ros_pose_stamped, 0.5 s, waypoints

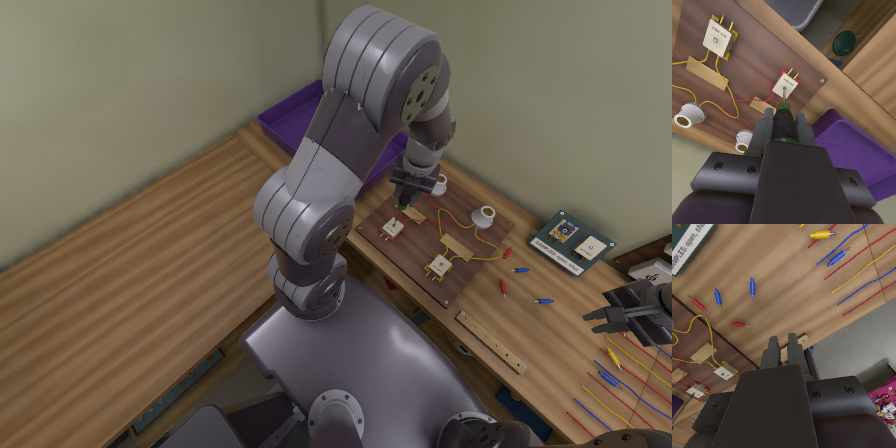R 426 -254 172, 0 0 -100, -45 -89 0, 14. L 384 203 172, 0 1 -100, -42 91 1, 31. Base. Camera -12 46 749, 34 34 -88, 71 -70 0
right_pose: {position: {x: 0.4261, y: -0.2543, z: 0.1716}, orientation: {x: 0.973, y: -0.230, z: 0.002, w: 0.002}}
right_gripper: {position: 0.0140}
left_pose: {position: {x: 0.3844, y: 0.2034, z: 0.1721}, orientation: {x: -0.214, y: 0.977, z: 0.003, w: 0.001}}
left_gripper: {position: 0.0306}
base: {forward: 0.0000, left: 0.0000, turn_left: 0.000}

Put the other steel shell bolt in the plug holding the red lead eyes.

right_pose: {position: {x: 0.4258, y: -0.2542, z: 0.1718}, orientation: {x: 0.973, y: -0.230, z: 0.002, w: 0.002}}
left_pose: {position: {x: 0.3825, y: 0.2043, z: 0.1767}, orientation: {x: -0.622, y: 0.783, z: -0.001, w: -0.002}}
left_gripper: {position: 0.0206}
base: {forward: 0.0000, left: 0.0001, turn_left: 0.000}
